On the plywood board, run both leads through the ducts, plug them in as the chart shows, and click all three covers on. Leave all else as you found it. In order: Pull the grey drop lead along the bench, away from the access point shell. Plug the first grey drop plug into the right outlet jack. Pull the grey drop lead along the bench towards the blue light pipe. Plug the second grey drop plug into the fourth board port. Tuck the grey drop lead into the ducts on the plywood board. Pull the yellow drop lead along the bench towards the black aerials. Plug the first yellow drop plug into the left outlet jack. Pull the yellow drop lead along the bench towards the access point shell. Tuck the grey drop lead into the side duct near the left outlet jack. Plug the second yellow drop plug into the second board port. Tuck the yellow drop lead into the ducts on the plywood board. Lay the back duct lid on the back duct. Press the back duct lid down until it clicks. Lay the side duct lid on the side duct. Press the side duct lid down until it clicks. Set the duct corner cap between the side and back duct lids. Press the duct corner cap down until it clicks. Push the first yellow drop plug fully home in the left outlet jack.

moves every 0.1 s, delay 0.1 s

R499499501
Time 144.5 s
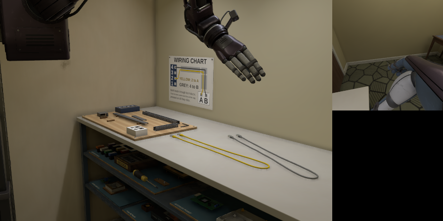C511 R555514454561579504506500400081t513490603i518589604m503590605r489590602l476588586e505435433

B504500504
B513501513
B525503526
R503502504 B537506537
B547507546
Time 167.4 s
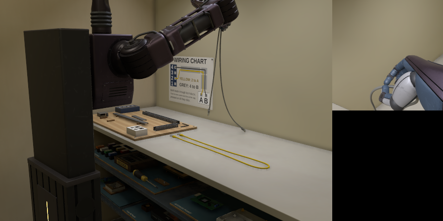C511 R562478617505549587597518485000t514529591i516541592m506538553r491536548l482535543e545470518

hold
hold
hold
hold
hold
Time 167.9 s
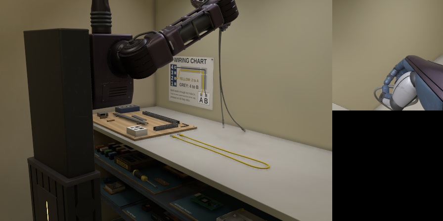C511 R562478617505549587597518485000t514529591i516541592m506538553r491536548l482535543e545470518

hold
hold
hold
hold
hold
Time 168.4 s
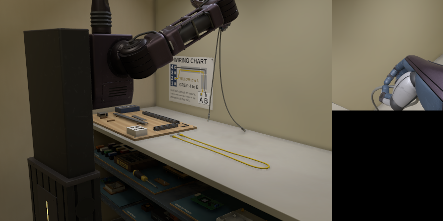C511 R562478617505549587597518485000t514529591i516541592m506538553r491536548l482535543e545470518

hold
hold
hold
hold
hold
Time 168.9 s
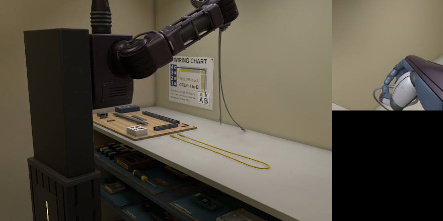C511 R562478617505549587597518485000t514529591i516541592m506538553r491536548l482535543e545470518

hold
hold
hold
hold
hold
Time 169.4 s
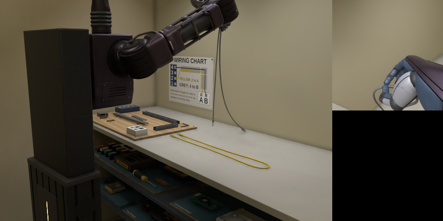C511 R562478617505549587597518485000t514529591i516541592m506538553r491536548l482535543e545470518

hold
hold
hold
hold
hold
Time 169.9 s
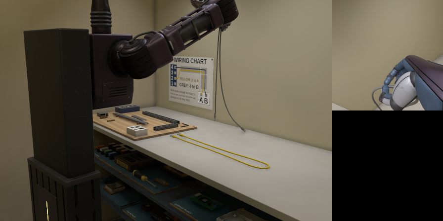C511 R562478617505549587597518485000t514529591i516541592m506538553r491536548l482535543e545470518

hold
hold
hold
hold
hold
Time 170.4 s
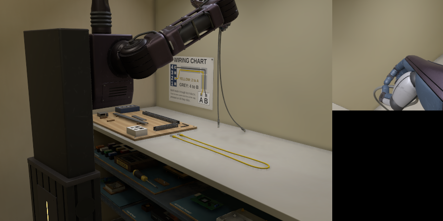C511 R562478617505549587597518485000t514529591i516541592m506538553r491536548l482535543e545470518

hold
hold
hold
hold
hold
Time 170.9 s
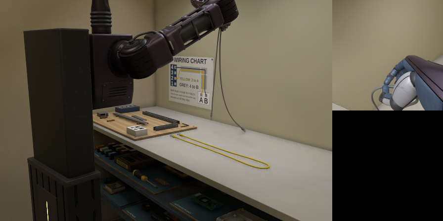C511 R562478617505549587597518485000t514529591i516541592m506538553r491536548l482535543e545470518

hold
hold
hold
hold
hold
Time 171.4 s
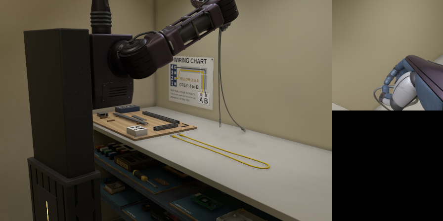C511 R562478617505549587597518485000t514529591i516541592m506538553r491536548l482535543e545470518

hold
R496493505500501500500
R495488510
R493485512500502500500e486489513
R493485512e484485512
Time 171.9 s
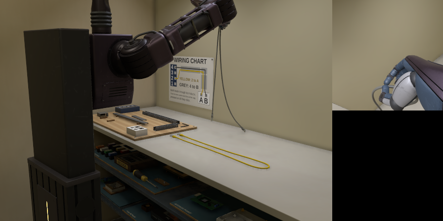C511 R561476619505549587597518484000t514529591i516541592m506538553r491536548l482535543e543469521

R494484512501502500500e485488513
R494485511501502501500e486493514
R494486511
R494486512500501500500
R494485512500502500500
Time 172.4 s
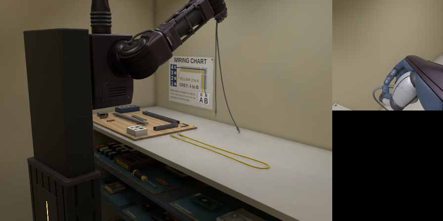C511 R559469625507549587596519481000t514529591i516541592m506538553r491536548l482535543e535464528

R494485512
R494485512500502500500
R494486511501502500500
R494485511501502501500t501507496
R495486511t501508496i502492495
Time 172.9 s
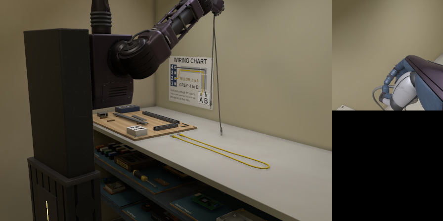C511 R557461632510549587595520478000t514529591i516541592m506538553r491536548l482535543e526463537

R496491507500501500500t501510495i502492494r500500499
Ri502491493m500500499
Rt501512494i502490492
Rt502513493i503489491
hold
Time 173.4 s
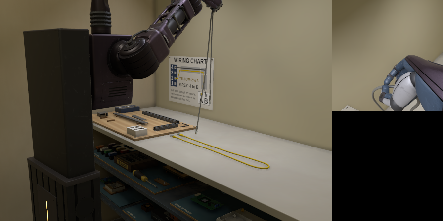C511 R556458635511549586595521476000t514529591i516541592m506538553r491536547l482535543e519463543

hold
Rr500501500
R498499499
R498498498
hold
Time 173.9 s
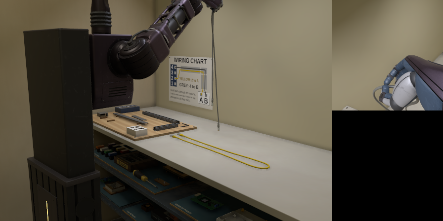C511 R556458635511549586595521476000t514529591i516541592m506538552r491536547l482535543e520463543

R498499499
hold
hold
hold
hold
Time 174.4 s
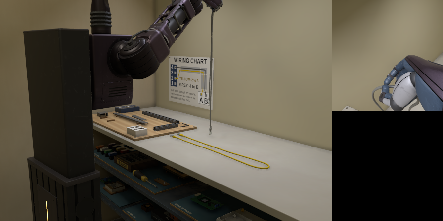C511 R556457635511549586595521476000t514529591i516541592m506538552r491537547l482535543e520463543

hold
hold
hold
hold
hold
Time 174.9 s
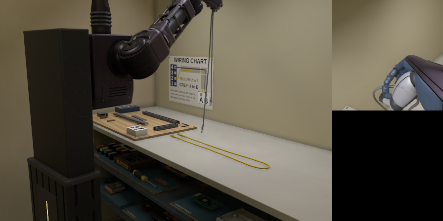C511 R556457635511549586595521476000t514529591i516541592m506538552r491537547l482535543e520463543

hold
hold
hold
hold
hold
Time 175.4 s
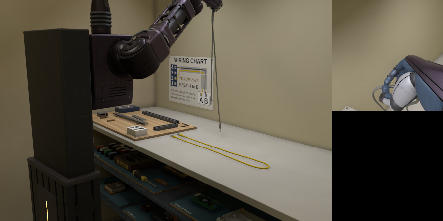C511 R556457635511549586595521476000t514529591i516541592m506538552r491537547l482535543e520463543

hold
hold
hold
hold
hold
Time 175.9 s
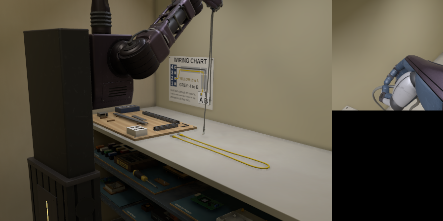C511 R556457635511549586595521476000t514529591i516541592m506538552r491537547l482535543e520463543

hold
hold
hold
hold
hold
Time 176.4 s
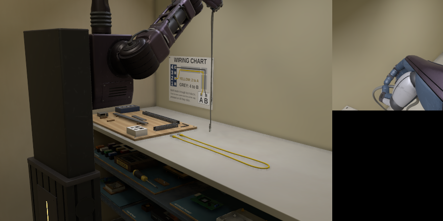C511 R556457635511549586595521476000t514529591i516541592m506538552r491537547l482535543e520463543

hold
hold
hold
hold
hold
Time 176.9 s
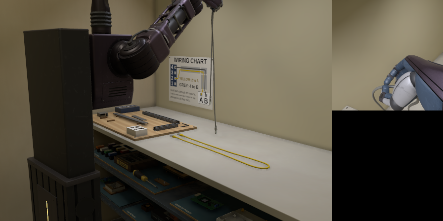C511 R556457635511549586595521476000t514529591i516541592m506538552r491537547l482535543e520463543

hold
hold
hold
hold
hold
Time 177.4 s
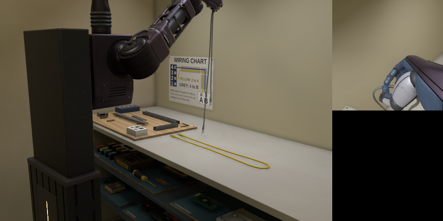C511 R556457635511549586595521476000t514529591i516541592m506538552r491537547l482535543e520463543

hold
hold
hold
hold
hold
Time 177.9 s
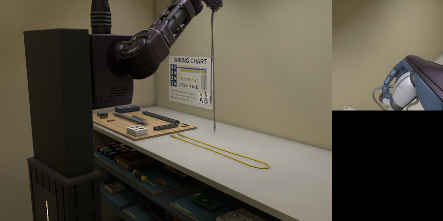C511 R556457635511549586595521476000t514529591i516541592m506538552r491537547l482535543e520463543

hold
hold
hold
hold
hold
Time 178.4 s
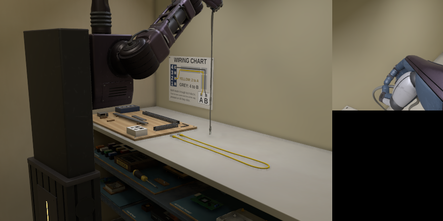C511 R556457635511549586595521476000t514529591i516541592m506538552r491537547l482535543e520463543

hold
hold
hold
R506507490
R515516480
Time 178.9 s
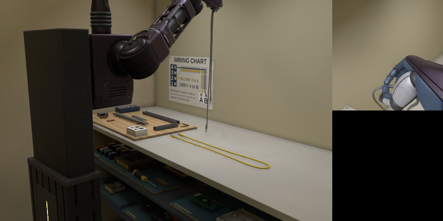C511 R556457635511549586595521476000t514529591i516541592m506538552r491537547l482535543e520463543

R523521471499500500500e538501464
R525521468498500500500e533502464
R527520465497501500500e528501463
R529520464496501500500e523500463
R529520463495501499500e521503465
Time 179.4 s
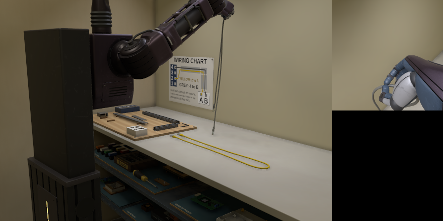C511 R566467622511550586595520476000t514529591i516541592m506538552r491537547l482535543e537464525

R529522463494501499500e520507467
R528526464493501500500e519511469
R526529467493501500500e517513471
R524532468493501499500e515513473
R522533468492501499500
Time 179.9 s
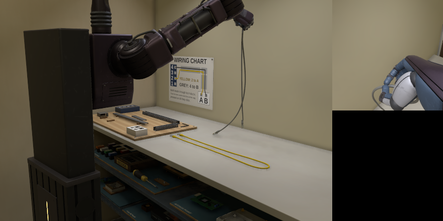C511 R583479603513558580595517472000t514529591i516541592m506538552r491537547l482535543e547468508

R522534468492501500500
R522535468492501500500t501511494i502490493
R522535469492501499500t501510495i502491494
R522534469492501499500t501509495i502492494e507514478
R522534469492501500500t501508496i502493495
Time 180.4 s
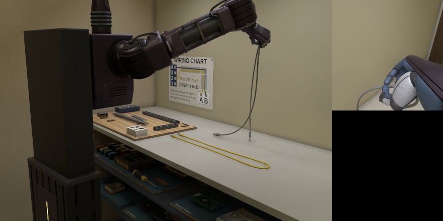C511 R597500584516570570594511468000t514529591i516541592m506538552r491537547l482535543e554476495

R522534469493500500500t501509495i502492494
R521536470493500499500t501508496i502493495
R521538471492500499500t501507497i502494496
R518540474492499500500
R516543476492499501500m500500501
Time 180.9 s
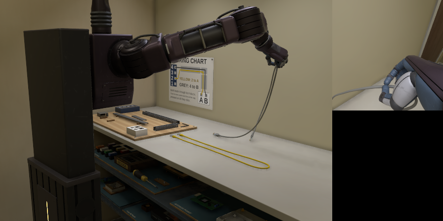C511 R609520567516578560594506467000t514529591i516541592m506538552r491537547l482535543e557485485

R515545478492498501500
R514546480493498501500r500499500e503517495
R514546480493498500500e503516498
R514545480492497500500e502515499
R514545480492497501500
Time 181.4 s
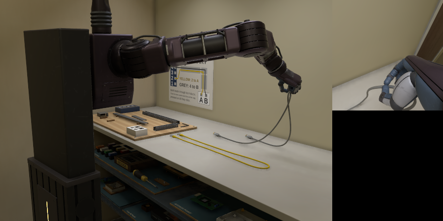C511 R617542556513586550595503469000t514529592i516542592m506538553r492536547l482535543e559494482

R514546479493497501500
R514546480493498501500
R513545480493498500500t501507496
R511543483494498500500t501508496i502492495
R510541485495499500500t501510495i502492494
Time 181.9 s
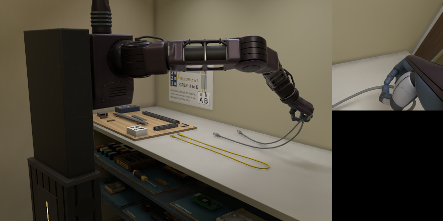C511 R626569544509592537597501474000t514529591i516541592m506538553r492536547l482535543e560505484

R508537488497499500500i502491493r500501500
R505534491t501512494i502490492m500500499
R504532492t501511494i502491493
R504532493t501507496i501493495r500500499
R504532493t501507497i501494496e496522515
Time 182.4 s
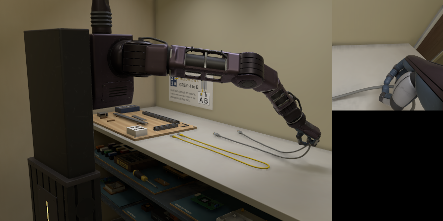C511 R631590538508594533597500476000t514529591i516541592m506538553r492536547l482535543e560517489

R503529494m500500501e496521516
R501517496r500500501
R499506498
hold
hold
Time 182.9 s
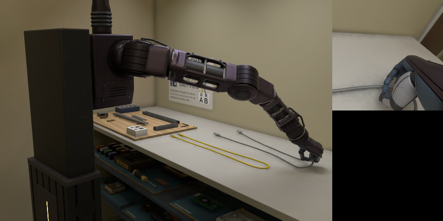C511 R632602536508594533597500476000t515529591i516542592m506538553r492536547l482535543e558525494

hold
hold
hold
hold
R499501500
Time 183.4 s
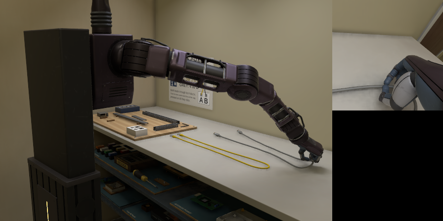C511 R632602535508594533597500476000t515529591i516542592m506538553r492536548l482535543e558525494

R499503500t501504497i501497496m500500501r500499501l500500501
R498504500t500498499i499506499m500500502r500500502l501498502
R498504500t499493499i498515499m500498506r500499503l500499504
Rt499490501i498516500m500499507r500498506l500499506
hold
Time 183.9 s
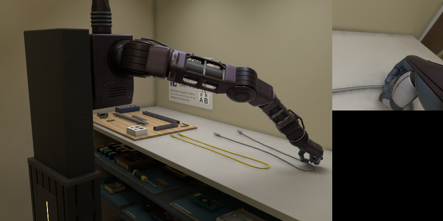C511 R633604535508594533597500476002t514527590i515547591m506537556r492536550l482533545e558527495

Rt500496500m499500504
Rr500500502
hold
hold
hold
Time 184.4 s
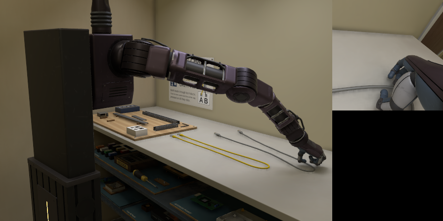C511 R632604535508594533597500476015t514520591i514559591m505536562r492534555l482533550e557527495

R498484500
R495470501501498500500
R486464504503492500500
R477465508505487500500
R472466510507483499500
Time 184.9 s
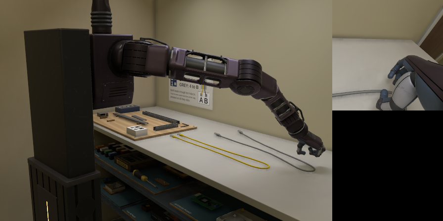C511 R630594536507593535598500480015t514520590i514559591m505536562r492534556l482533550e559519488

R471470510507483499500
R480481507505489500500e498486482
Re499492495
hold
hold
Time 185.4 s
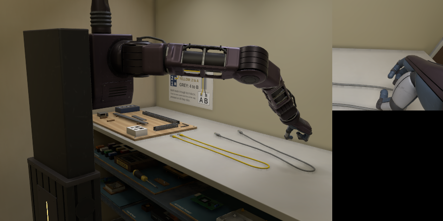C511 R620582540500590544600500501015t514520590i514559591m505536562r492534556l482533550e559511475

hold
hold
B501504503
B504515512
B507530524
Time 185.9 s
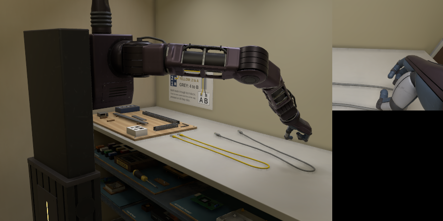C511 R620583541499590544600500502015t514520590i514559591m505536562r492534556l482533550e558511476

B509544534
B511552540
B511552540
B510545536
R501500495500500500500 B507533527
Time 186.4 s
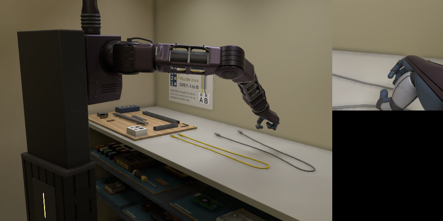C511 R601582584494590543599500514015t514520590i514559591m505536562r492534556l482533550e549511510

B504519515
hold
R501500497
hold
hold
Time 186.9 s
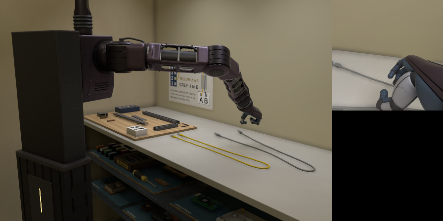C511 R592582599492590543598500519015t514520590i514559591m505536562r492534556l482533550e543511524

hold
hold
hold
hold
hold
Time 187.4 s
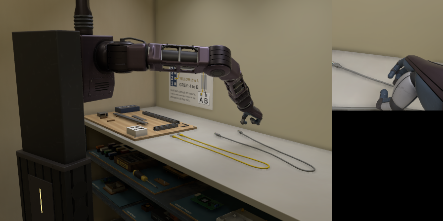C511 R592582599491590543598500519015t514520590i514559591m505536562r492534556l482533550e543511524

R497499502
R495498507500498499500
R492498514500496498500e500505506
R488498522499494498500e499508508
R485497528499492497500e499510512
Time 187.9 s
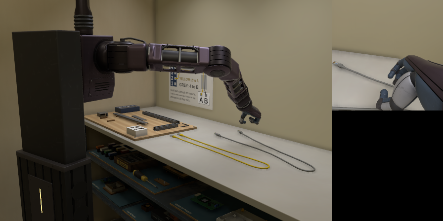C511 R591582601491590543598499521015t514520590i514559591m505536562r492534556l482533550e543511525

R481496533500490496500e498512512
R477496536500490496500e497516513
R474496538500490496500e496519515
R473496538501489496500e495522516
R471496538501489497500e493525516
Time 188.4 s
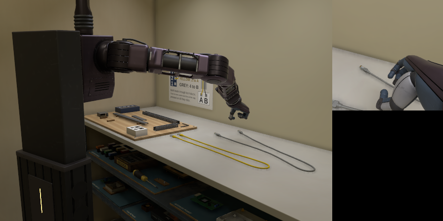C511 R581581619490591540592493538015t514520590i514559591m505536562r492534556l482533550e542519533

R472497534501491497500e491527514
R474498529502492498500e490529514
R478499523502494499500e488530511
R482501517502496500500e486532509
R486504510501497501500e485532506
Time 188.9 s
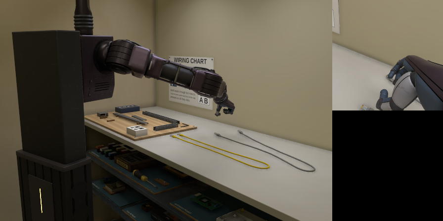C511 R569580635488591540585489552015t514520590i514559591m505536562r492534556l482533550e537533541

R490507503e484531504
R495510497500500502500e483530501
R498513492499502503500e483528500
R500516488498502504500e483526498
R501516485498503504500e484522497
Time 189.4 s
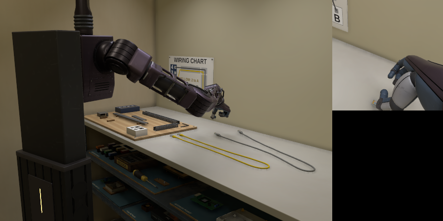C511 R564584638484590540583491555015t514520590i514559591m505536562r492534556l482533550e529549542

R502516484498503503500e486519496
R502515484498502503500e488516496
R501513487498502502500e490512497
R500509490499502502500e493508497
R499505494e496505498
